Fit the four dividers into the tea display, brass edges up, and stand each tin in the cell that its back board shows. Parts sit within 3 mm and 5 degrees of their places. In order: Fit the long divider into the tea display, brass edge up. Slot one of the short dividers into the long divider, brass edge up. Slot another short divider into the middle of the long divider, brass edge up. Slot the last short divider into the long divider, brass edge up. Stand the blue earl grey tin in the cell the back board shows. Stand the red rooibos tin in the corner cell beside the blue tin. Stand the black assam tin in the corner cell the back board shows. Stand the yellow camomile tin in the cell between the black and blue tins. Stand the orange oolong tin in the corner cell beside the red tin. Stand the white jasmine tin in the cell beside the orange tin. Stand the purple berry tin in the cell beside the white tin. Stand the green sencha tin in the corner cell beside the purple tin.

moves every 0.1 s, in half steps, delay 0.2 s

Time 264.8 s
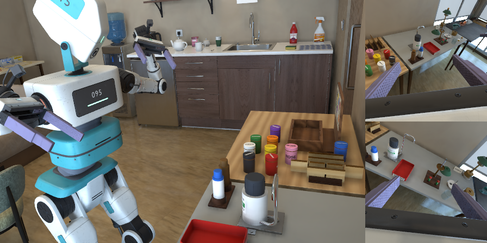C520 R424575432581552472483474405128e302573451 L472560588533542416419468452128e459602668

hold
B500500502
B500500506
B500500511
B500500517
B500500523
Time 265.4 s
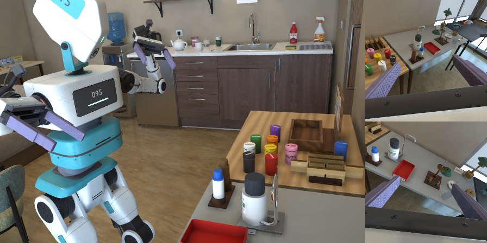C520 R426575432581552473485474405128e303573450 L472560589534542416419468451128e458602669

R502500501 B500500528
B500500533
L499500502 B500500539
B500500544
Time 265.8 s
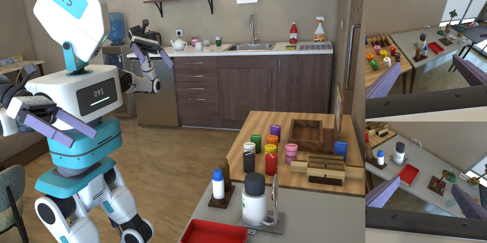C520 R435575436583552479492474404128e311573445 L469560595541542419423468445128e450602673

B500500548
B500500553
B500500557
B500500561
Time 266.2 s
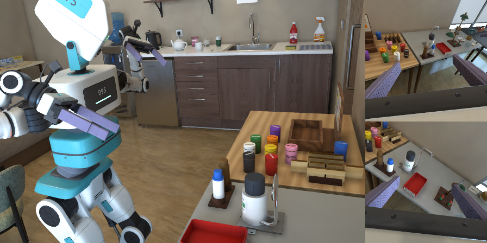C520 R452575444585552491506474404128e327573436 L463560607552542425432468434128e434602681

B500500565
R502500501 B500500569
B500500572
B500500574
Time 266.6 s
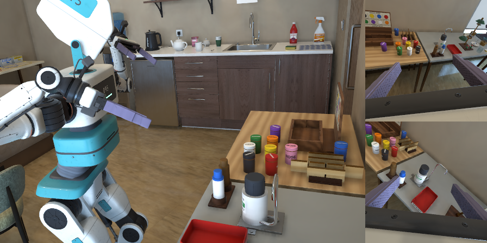C520 R473575459585552508524474406128e350573427 L452560621565542437446468422128e410602688

B500500576
B500500579
B500500581
B500500582
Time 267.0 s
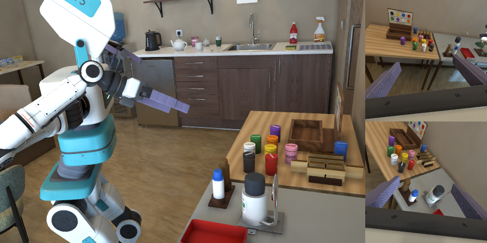C520 R494575483581552527545474415128e381573423 L435560635578542454465468412128e380602691

B500500583
B500500583
B500500584
B500500584
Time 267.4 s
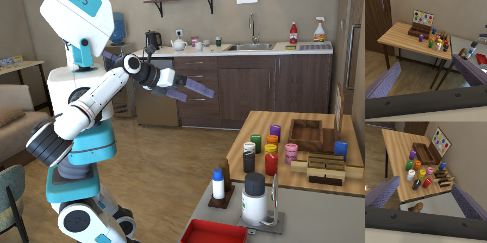C520 R509575513571552547566474429128e416573427 L414560646587542475489468406128e346602685

B500500583
B500500582
B500500580
B500500579
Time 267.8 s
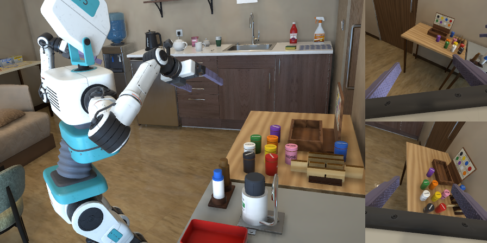C520 R516575547557552564582474448128e448573439 L390560650591542498513468406128e315602671

B500500577
B500500574
B500500571
B500500569
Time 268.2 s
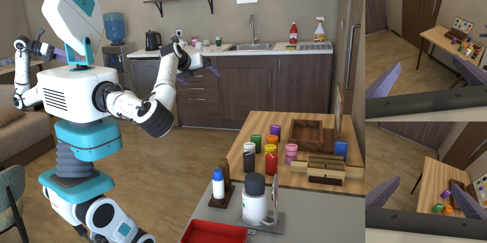C520 R515575579540552576592474470128e476573458 L368560649588542520536468412128e289602650

B500500565
B500500561
B500500557
B500500553
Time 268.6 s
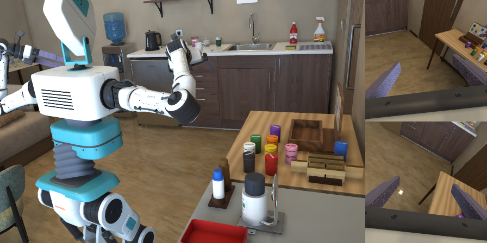C520 R508575606523552582596474489128e495573480 L349560644582542538553468422128e271602628

B500500549
R501500498 B500500544
B500500539
B500500534
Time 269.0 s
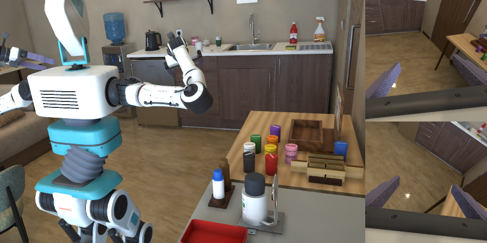C520 R498575625510552585596474505128e506573500 L335560637575542551565468431128e261602608

B500500528
B500500523
L502500501 B500500517
R501500498 B500500512
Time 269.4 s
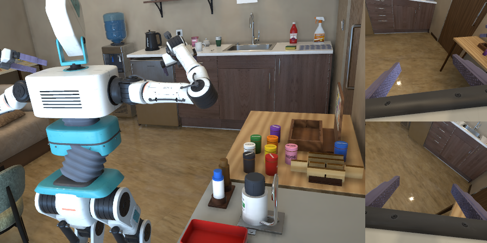C520 R491575636501552586596474514128e511573513 L328560632569542558572468438128e257602594

B500500506
B501500500
B503500493
B507500486
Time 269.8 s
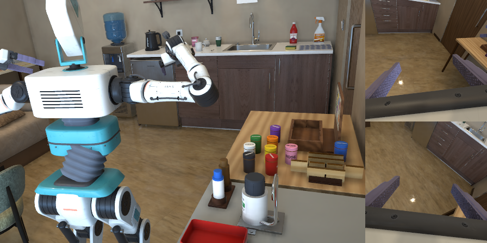C520 R489575639498552586595474517128e513573518 L326560630568542560573468440128e255602589

B512500480
R502500501 L501500503 B516500473
B519499466
B522499460
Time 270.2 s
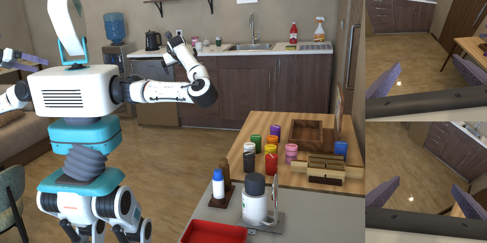C520 R494575637503552586596474513128e512573515 L330560636571542557570468437128e257602597

L502500501 B525499454
R500500500 B529499448
B532498443
B534498438
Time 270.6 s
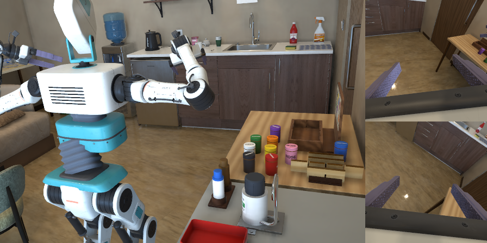C520 R506575632514552585597474500128e508573509 L344560653577542547561468428128e265602622

L502500501 B536498434
B539498430
B541497426
R503502499 B542497423
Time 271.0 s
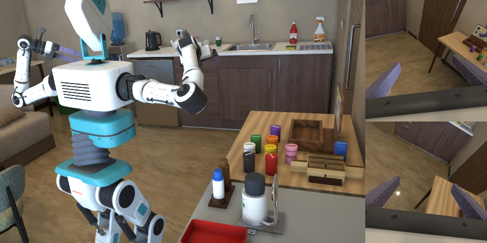C520 R523575621530552580595474481128e501574501 L368560674585542531546468417128e284602657

B543497421
B545496420
B545496419
B545497418
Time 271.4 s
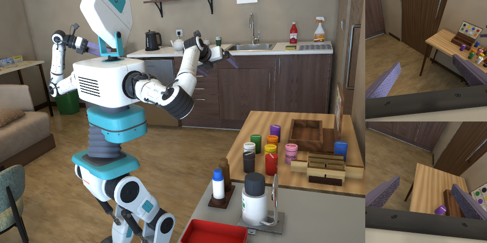C520 R541575604549552571587474459128e490574493 L403560692590542510525468409128e317602696

B545497418
B545497419
B544496420
B543496421
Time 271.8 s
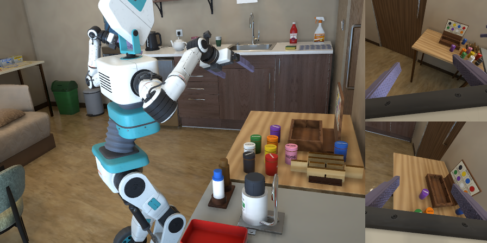C520 R554575582565552556574474438128e477574487 L443560702590542487501467405128e361602728

B542497424
R500500500 B540498427
B538498431
B536498435
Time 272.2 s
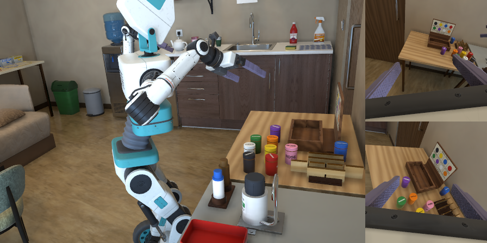C520 R562575559576552539557474422128e464574485 L483560702584542465478468408128e409602746

B534498440
B531498444
B528499450
R500500500 B524499456
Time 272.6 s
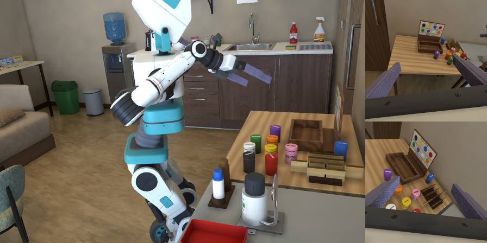C520 R563575539582552523541474412128e453574486 L515560695575542450461468414128e452602753

B521499462
B518499468
B514500474
R499500502 L497500501 B510500481
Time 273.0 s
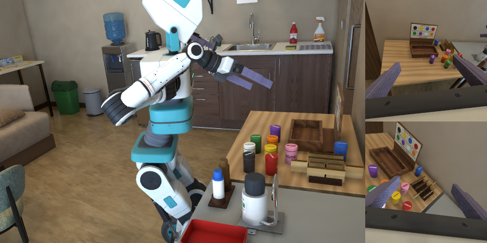C520 R562575525585552512529474408128e445573487 L534560686568542440450468420128e482602752

B506500488
R501500503
hold
hold
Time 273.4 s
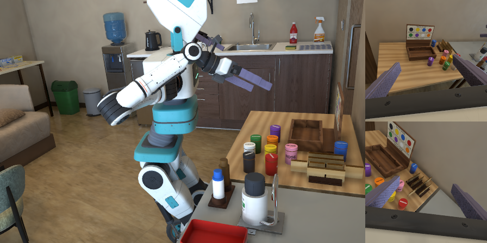C520 R561575520585552508524474406128e442573488 L541560682565542437446468423128e495602750

hold
hold
R518520502501506503487
R539540504504512508466
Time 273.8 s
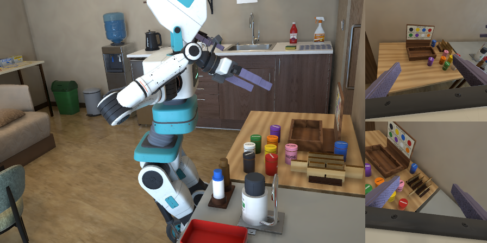C520 R562575521585552508524474406128e442573488 L541560683565542437446468422128e495602750

R555556505507516511500
R562566503507520511460
R564572503507520513460
R564574503508522513460
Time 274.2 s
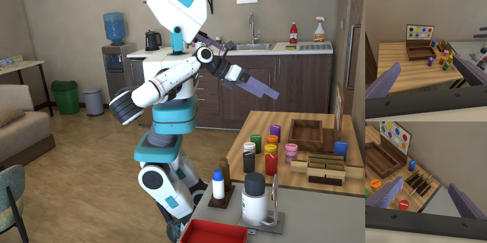C520 R571585521582557502516479404103e452572484 L541560683565542437446468422128e495602750

R565574501509522511500
R563574501509522511479
R560576502509522511500
R560576502507522511491e590532513
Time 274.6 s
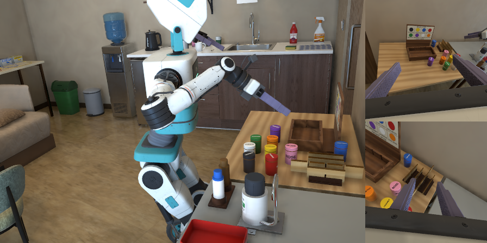C520 R585601522576564493502486401042e476577480 L541560683565542437446468422128e496602750

R559576500507522511500
R557576499510524509500
R555580498510524509500
R554580496510522509500
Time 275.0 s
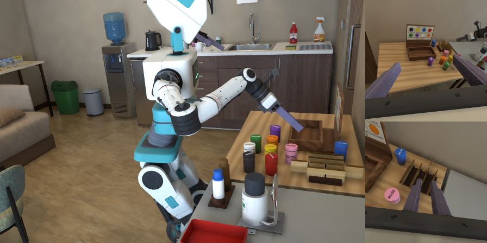C520 R599618522568572485486493401023e496584483 L541560683565542437446468422128e496602750

R548580494510522509500
R542576492508520509500
R531562493506516506500
R521544494505512504500
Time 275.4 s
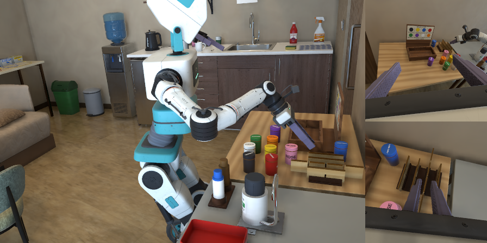C520 R610636522559578479469498405023e510593489 L541560683565542437446468422128e496602750

R509522497
hold
R500500500500500500500
R500500500
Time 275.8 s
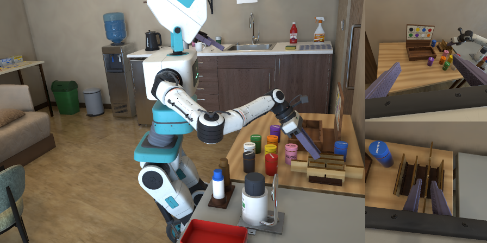C520 R614644521556580477462500407023e515597493 L541560683565542437446468422128e496602750

R502502501
R511512493
R520524483
R524532482
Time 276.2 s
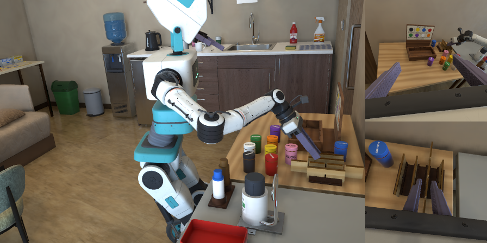C520 R615645520555580477462500407023e515597493 L541560683565542437446468422128e496602750

R525534487
R522532490
R519526491
R510514495
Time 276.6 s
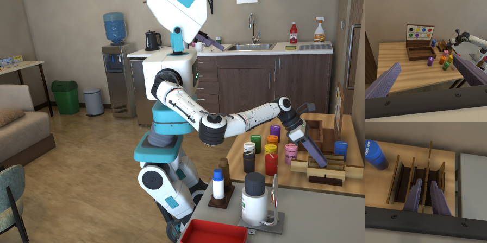C520 R620652517555580477462500407023e517599495 L541560683565542437446468422128e496602750

R503504499
hold
R500500500500500500477
hold
hold
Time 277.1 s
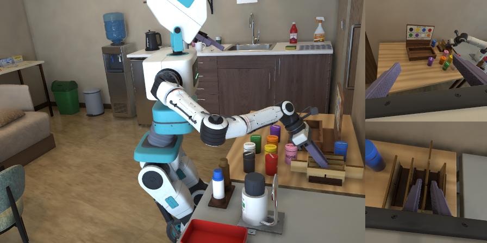C520 R622655516555580477462500407023e518601496 L541560683565542437446468422128e496602750

hold
hold
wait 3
R499476502
R497452503500496500500
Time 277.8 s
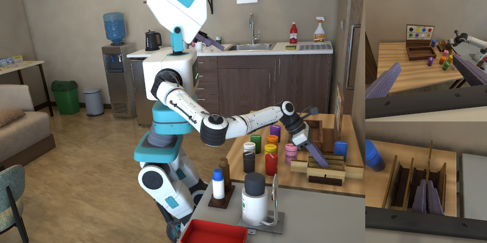C520 R622655516555580477462500407003e518601496 L541560683565542437446468422128e496602750

R491438510500484500500e487468481
R484434518502472501500
R478434529502468501500
R481434542499466502500
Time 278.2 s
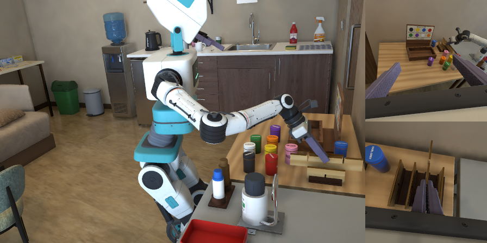C520 R621646517557580480467500405003e517597494 L541560683565542437446468422128e496602750

R485440556499464502500
R487450567501464503500
R491462575501464503500
R498470581500464500500
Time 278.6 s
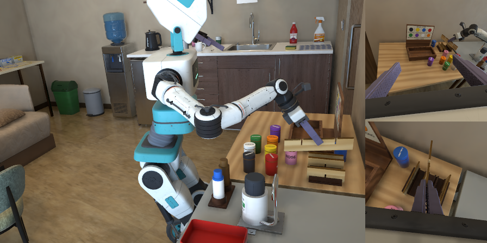C520 R617632527559580496493500400003e514591491 L541560683565542437446468423128e496602750

R501480584500464500500
R502486587499464502500
R505492585499464502500
R507498586500464500500
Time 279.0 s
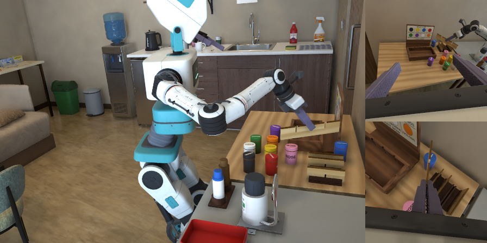C520 R615625544557581512521500402003e518590493 L541560683565542437446468422128e496602750

R511502587502464501500
R511506585502464501500
R514510584500464500500e541500538
R514514582500464500500
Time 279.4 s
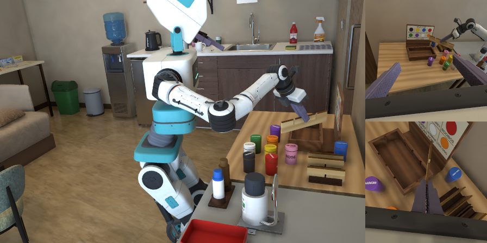C520 R617624563551582527547500412003e527590500 L541560683565542437446468422128e496602750

R517516581500464500500
R519522579500464500500
R522526576498464499500
R526528571498466499500
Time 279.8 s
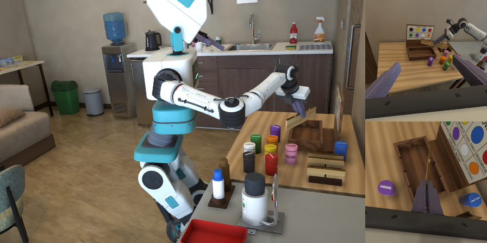C520 R620627582541582540570500429003e536591509 L541560683565542437446468422128e496602750

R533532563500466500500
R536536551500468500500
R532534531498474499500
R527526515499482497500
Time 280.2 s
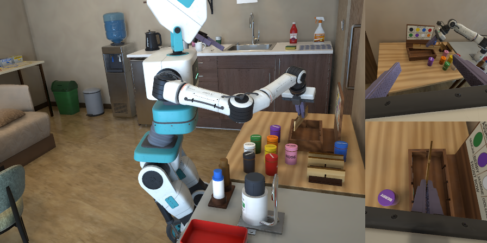C520 R626633598527583549587501450003e545592525 L541560683565542437446468422128e496602750

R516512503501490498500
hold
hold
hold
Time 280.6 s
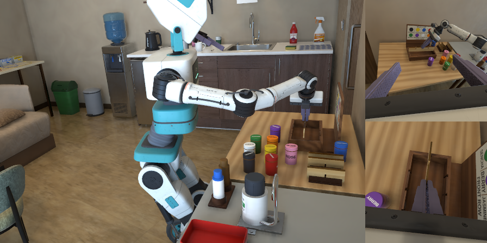C520 R631639603520583553593501464003e550592536 L541560683565542437446468422128e496602750

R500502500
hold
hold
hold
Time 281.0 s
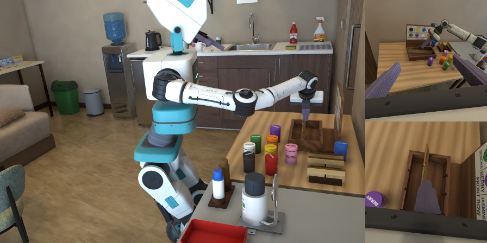C520 R631639602520583553593500464000e550592536 L541560683565542437446468422128e496602750

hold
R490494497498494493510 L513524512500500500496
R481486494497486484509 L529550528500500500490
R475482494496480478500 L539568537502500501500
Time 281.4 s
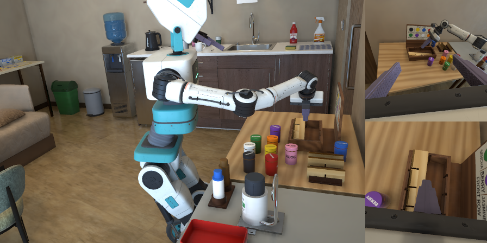C520 R631639603520583553593500464000e550592536 L541560683565542437446468422128e496602750

R471480493497478476503 L544578539504502499484
R467480492496478474500 L551584537506502500500
R467478492494476473508 L554588534506502500478e470558455
R466478494494476473500 L557588526508502500500
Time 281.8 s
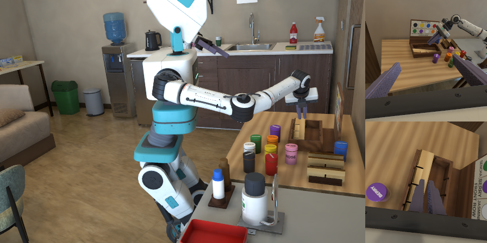C520 R626635601526580553596485477010e546594526 L549574690564543436445469423128e491618743

R466478494494478473515 L561588519510502501472
R467478492494478473500 L566586510510502501500
R469478492491478474505 L571582501512504502494
R467480492491478474500 L573578489515506500500
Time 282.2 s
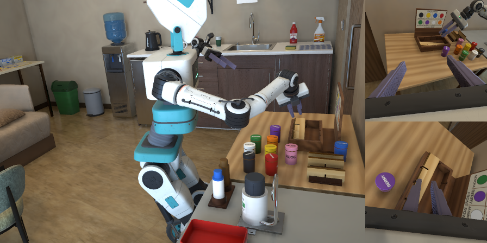C520 R619631599534577555593463495023e540596516 L562594696562546437442472423100e486629734

R467480492492478472500 L574574479516506501493
R467478492492478472500 L576566465516506501500
R469478492489480474500 L575558454518508502493
R469478492487480473500 L574550444521512500500
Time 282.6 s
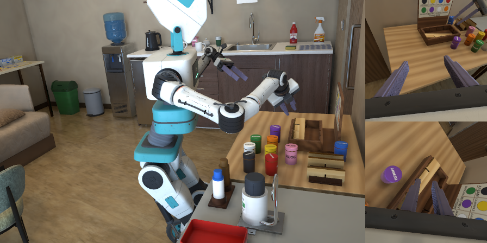C520 R611626597541572556582444513028e533596507 L578611693558553438439479424087e487631733

R469478492487480473500 L570544436523514501492
R469480492491484476500 L560536435523514501500
R473484494490486478500 L553530439521514500500
R478486495491486481500 L548526442520516502493e589450509
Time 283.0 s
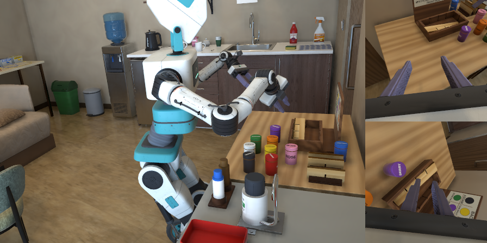C520 R604620596547568556565430530028e527595501 L594623681551563442431489428072e499622740

R485488495493490487500 L543522444522516503500e596478482
R489492496495494490500 L540518445522518503500e597504457
R492494500 L537516442524520503500e599510443
L535516442524524503500
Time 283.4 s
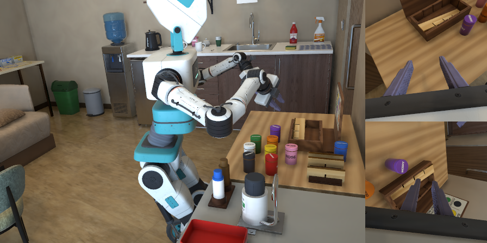C520 R599617594551564557551424540028e522594497 L604630667543573447423499437065e519613741

L529514446524526505500
L524510451525526506500
L521506454523528507500
L519506458523528507500
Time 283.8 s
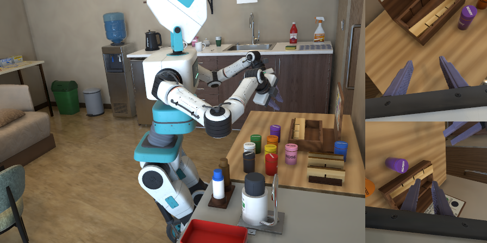C520 R598617594552564557548423542028e522594496 L611634654530584455412506452065e540614727

R500500500500498500500 L519506466520528508500
L518504470518530508500
L517502474518530510500
L517502478518530510500e543448449
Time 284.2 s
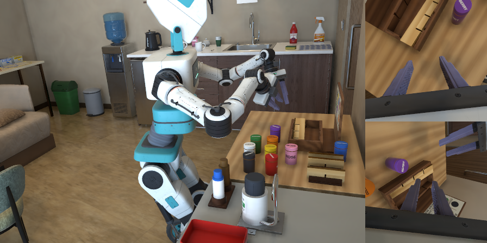C520 R598617594552564557548423542028e522594496 L616635645516592465404507474065e556609713

L519502485517530512500e540436454
L523502495515530511500e534440450
L525506506515530511500
L527510515513528512500
